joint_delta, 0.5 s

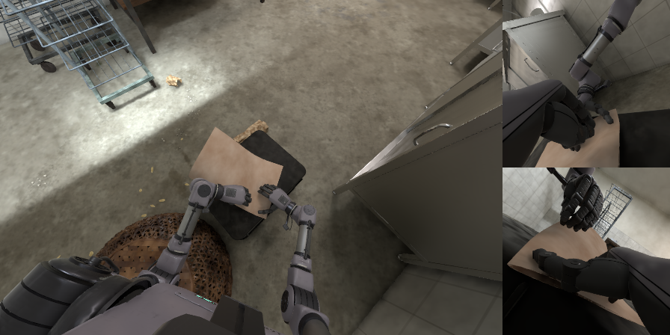R joints 0 -7 76 75 -66 -99, 407 15 267, 22 60 -77, 26 72 64, 34, tips 100 36 83, 24 84 125, 5 84 125, -14 80 121, -32 64 110. L joints -15 1 116 60 -84 -74, 321 85 353, 9 -40 -91, -20 89 -41, 0, tips 15 -43 123, 21 -53 126, 5 -50 125, -11 -51 122, -29 -52 109. Torso joints 30. Base. Head 20 69. Camera 213 19 1118, 34 12 -93, 34 -94 0

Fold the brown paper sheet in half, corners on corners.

R502497482489509489501t498494504i500496500m500497500r500498500l501498500 L501493395510547406500t501494497i500505497m500503498r500504500l501504500 T499 B500500500 E500500
